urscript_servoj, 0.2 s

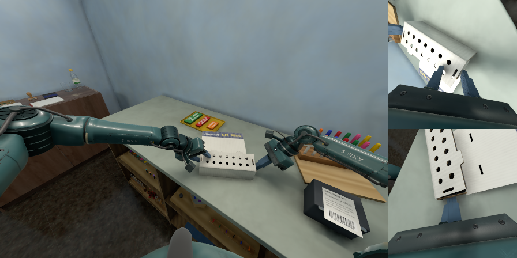R joints 43 69 -50 98 -77 70 -61, 446 -301 50, 10 53 -84, 98 -18 -1, 0. L joints 95 19 -112 96 -100 31 -99, 490 -74 74, 26 -58 -77, 15 82 -56, 42. Torso joints 370. Base. Head -4 36. Camera 116 -7 494, 81 -6 -58, -8 -100 0
servoj([0.7585, 1.2121, -0.8787, 1.7123, -1.3378, 1.2237, -1.0727]) # right
rq_move(255) # right
servoj([1.6496, 0.3348, -1.9529, 1.6816, -1.7507, 0.5423, -1.7315]) # left
rq_move(157) # left
set_torso([0.370])
set_base([0.000, 0.000, 0.0000])
set_head([-0.0777, 0.6212])

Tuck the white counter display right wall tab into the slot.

servoj([0.7564, 1.2108, -0.8797, 1.7105, -1.3387, 1.2217, -1.0742]) # right
servoj([1.6478, 0.3286, -1.9555, 1.6796, -1.7482, 0.5479, -1.7304]) # left
rq_move(158) # left
set_base([0.000, 0.000, -0.0004])
set_head([-0.0782, 0.6196])
